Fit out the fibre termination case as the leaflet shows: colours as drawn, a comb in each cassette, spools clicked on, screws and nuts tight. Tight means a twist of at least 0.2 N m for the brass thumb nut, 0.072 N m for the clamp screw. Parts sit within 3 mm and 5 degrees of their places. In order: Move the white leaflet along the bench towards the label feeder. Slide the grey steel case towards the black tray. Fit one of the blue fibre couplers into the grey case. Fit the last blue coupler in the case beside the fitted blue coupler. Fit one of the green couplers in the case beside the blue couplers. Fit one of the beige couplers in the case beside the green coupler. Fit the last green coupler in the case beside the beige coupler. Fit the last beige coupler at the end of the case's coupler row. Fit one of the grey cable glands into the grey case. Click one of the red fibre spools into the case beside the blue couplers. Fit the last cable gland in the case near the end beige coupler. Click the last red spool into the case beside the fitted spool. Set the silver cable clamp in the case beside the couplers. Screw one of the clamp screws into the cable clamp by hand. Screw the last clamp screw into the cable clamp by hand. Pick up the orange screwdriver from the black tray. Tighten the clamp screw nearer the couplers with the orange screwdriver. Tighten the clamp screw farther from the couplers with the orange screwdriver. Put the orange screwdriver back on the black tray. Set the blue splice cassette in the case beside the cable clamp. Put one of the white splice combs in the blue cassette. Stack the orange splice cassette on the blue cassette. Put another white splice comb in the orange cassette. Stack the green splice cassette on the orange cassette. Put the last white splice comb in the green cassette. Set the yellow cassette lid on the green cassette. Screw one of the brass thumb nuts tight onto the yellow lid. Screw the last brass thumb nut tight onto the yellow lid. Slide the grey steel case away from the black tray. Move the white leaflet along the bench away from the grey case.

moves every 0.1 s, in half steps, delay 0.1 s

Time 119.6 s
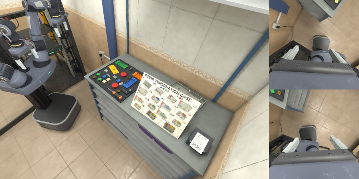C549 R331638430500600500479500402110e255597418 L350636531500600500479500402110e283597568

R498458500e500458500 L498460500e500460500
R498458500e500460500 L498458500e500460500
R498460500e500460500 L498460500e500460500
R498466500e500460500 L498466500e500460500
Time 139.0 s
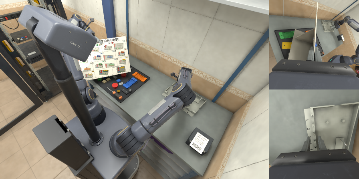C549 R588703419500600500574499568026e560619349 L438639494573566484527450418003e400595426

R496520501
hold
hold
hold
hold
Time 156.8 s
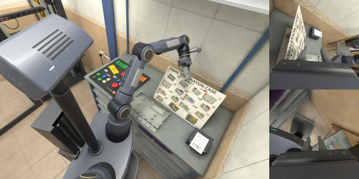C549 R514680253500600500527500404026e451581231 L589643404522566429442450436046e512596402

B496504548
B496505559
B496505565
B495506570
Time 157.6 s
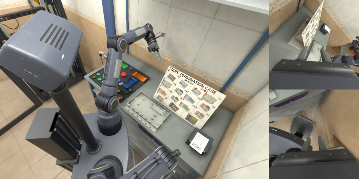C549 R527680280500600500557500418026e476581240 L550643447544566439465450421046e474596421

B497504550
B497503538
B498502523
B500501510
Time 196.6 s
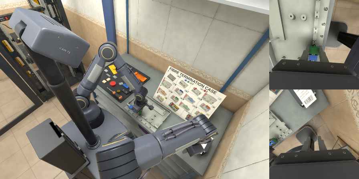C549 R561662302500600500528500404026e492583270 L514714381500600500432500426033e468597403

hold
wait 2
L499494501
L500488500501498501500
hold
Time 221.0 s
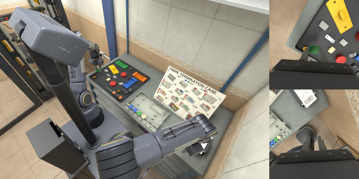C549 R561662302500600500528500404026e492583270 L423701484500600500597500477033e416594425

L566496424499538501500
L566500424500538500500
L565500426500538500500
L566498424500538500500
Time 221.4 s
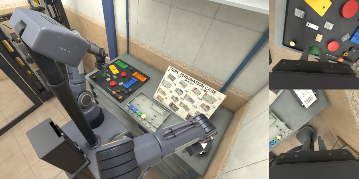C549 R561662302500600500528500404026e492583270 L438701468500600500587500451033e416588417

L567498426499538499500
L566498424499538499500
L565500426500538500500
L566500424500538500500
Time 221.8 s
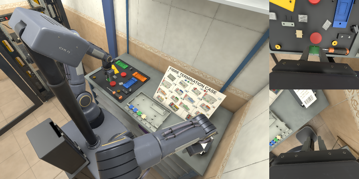C549 R561662302500600500528500404026e492583270 L453701452500600500570500428033e417585412

L565498426499536499500
L565498426499536499500
L566500427500538500500
L567500426500538500500
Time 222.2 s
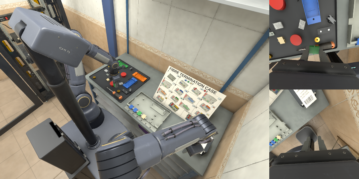C549 R561662302500600500528500404026e492583270 L467701436500600500547500412033e421584410

L565498426499538499500
L566498424499538499500
L566500424500538500500
L563500427500536500500
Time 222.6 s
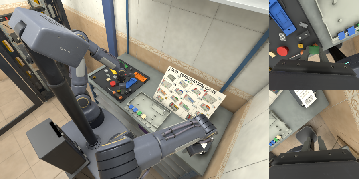C549 R561662302500600500528500404026e492583270 L482701420500600501520501402033e429584409

L565500426499538499500
L566498427499538499500
L563498427499536499500
L563500427500536500500
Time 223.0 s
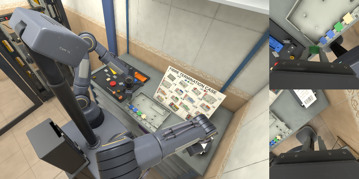C549 R561662302500600500528500404026e492583270 L497701404500600500492500400033e441586408

L563500427500538500500
L563500427499538499500
L565498426499536499500
L565498429499536499500
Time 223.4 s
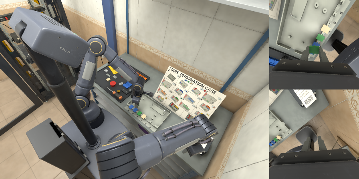C549 R561662302500600500528500404026e492583270 L511701388500600500464500407033e454589404

L563500427500538500500
L560506430500536500500
L556512434499532499500
L539524454499524499500
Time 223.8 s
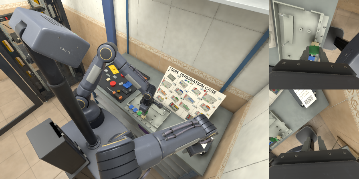C549 R561662302500600500528500404026e492583270 L525702372499600500440500420033e468595399

L523536472500516497500
L510542487
L500540497
L497524500500500500500
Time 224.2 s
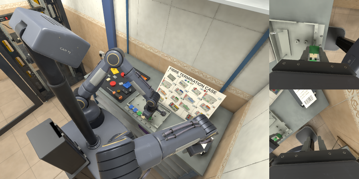C549 R561662302500600500528500404026e492583270 L530710367500600500432500426033e476601396

hold
hold
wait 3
L496500501
hold
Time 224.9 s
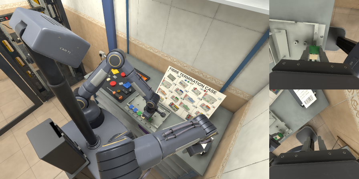C549 R561662302500600500528500404026e492583270 L530712367500600500432500426033e478602395

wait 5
L496500501
L494506500
L496508499
L497510500
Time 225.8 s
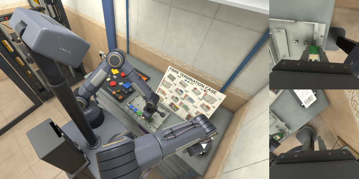C549 R561662302500600500528500404026e492583270 L530712367500600500432500426033e478602395

L497510500
L497510500
L496510501
L496510501
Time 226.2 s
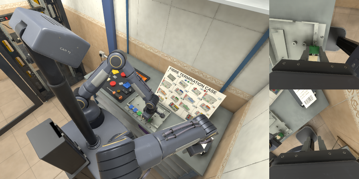C549 R561662302500600500528500404026e492583270 L530715367500600500432500426033e479603395

L496508501
L496504501500500500500
hold
hold
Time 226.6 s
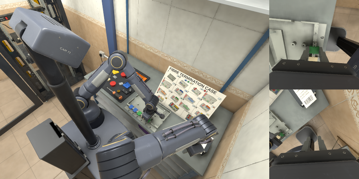C549 R561662302500600500528500404026e492583270 L530717367500600500432500426033e480604395

L497500503500500500510
L497500503500500500506
hold
hold
L499498499
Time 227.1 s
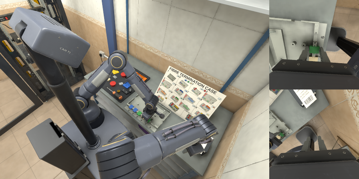C549 R561662302500600500528500404026e492583270 L529717367500600500432500426039e480604395

hold
hold
hold
L497474500
L494448503500500500507
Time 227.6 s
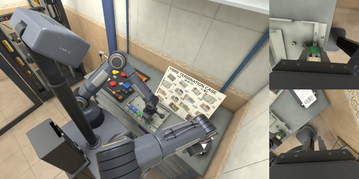C549 R561662302500600500528500404026e492583270 L530717367500600500432500426039e480604395

L484432515
L471432534
L453452557
L438480574
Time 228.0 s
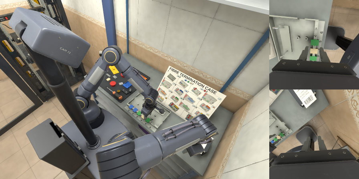C549 R561662302500600500528500404026e492583270 L527704371500600500433500426039e471597398

L431496581
L430498585
L431498584
L431500584
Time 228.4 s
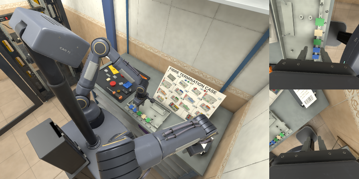C549 R561662302500600500528500404026e492583270 L513701388500600500432500426046e457592408

L430500583
L430498583
L431498584
L432500583
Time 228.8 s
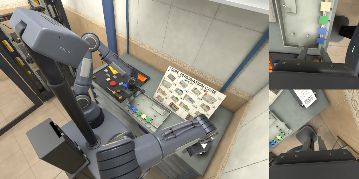C549 R561662302500600500528500404026e492583270 L500702404500600500432500426046e442589414

L430500583
L431498581
L432498583
L434498581
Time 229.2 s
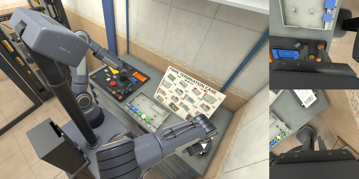C549 R561662302500600500528500404026e492583270 L483702424500600500432500426046e428588417

L432498583
L432500583
L432500583500502500500
L431500581
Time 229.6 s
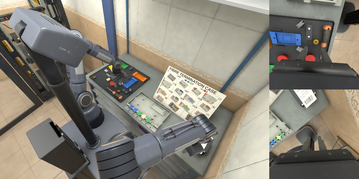C549 R561662302500600500528500404026e492583270 L469702442500600500432500426046e418589418

L431498581
L432498583
L437504578
L440510573
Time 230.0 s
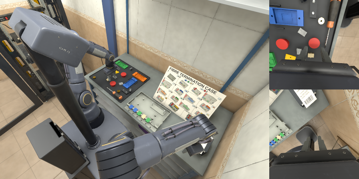C549 R561662302500600500528500404026e492583270 L454701460500600500432500427046e413590420

L454522553
L473532532
L486540514
L496538504
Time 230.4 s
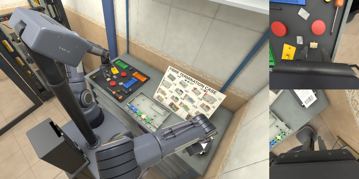C549 R561662302500600500528500404026e492583270 L444706472500600499432500427046e411595426

L499522499
hold
hold
hold
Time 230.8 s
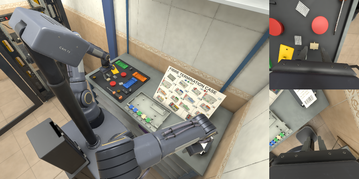C549 R561662302500600500528500404026e492583270 L444712473500600500432500427046e412597429

hold
hold
hold
L500498497
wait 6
L501518499
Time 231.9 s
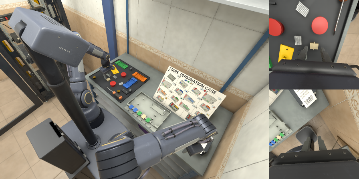C549 R561662302500600500528500404026e492583270 L444711473500600500432500427046e412597429

L501536499500498500500
L499538499
L499530499501500499477
L499516499
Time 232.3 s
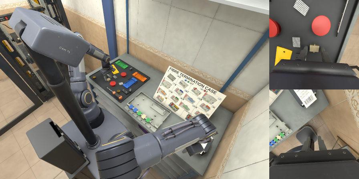C549 R561662302500600500528500404026e492583270 L444717473500600500433500426046e414600432

L499504499
hold
hold
hold
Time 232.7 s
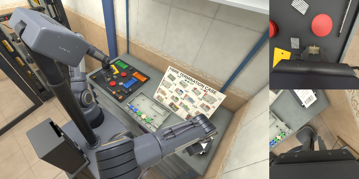C549 R561662302500600500528500404026e492583270 L444720473501600500432501426033e414601433

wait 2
L500474497
L500446497
L507420490
L517414478
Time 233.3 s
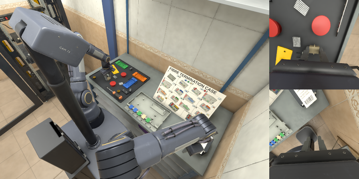C549 R561662302500600500528500404026e492583270 L444714473500600500432501426033e413598430

L537434452
L556468429
L565488417
L566496416499500501500
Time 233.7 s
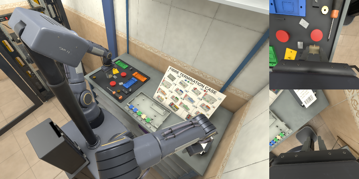C549 R561662302500600500528500404026e492583270 L452701463500600501432501426033e412591420

L569498416
L569500416
L568500415
L568500415
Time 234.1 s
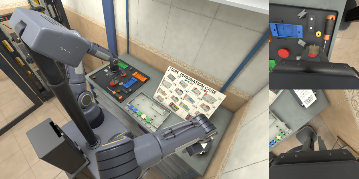C549 R561662302500600500528500404026e492583270 L465701448500600500432500426033e418589418

L566498416
L568498415
L568500417500500500500
L570500415
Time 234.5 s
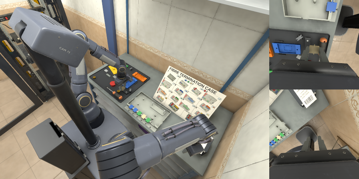C549 R561662302500600500528500404026e492583270 L482701427500600500432500426033e427588417

L569498416
L568498415
L568500415
L568500415
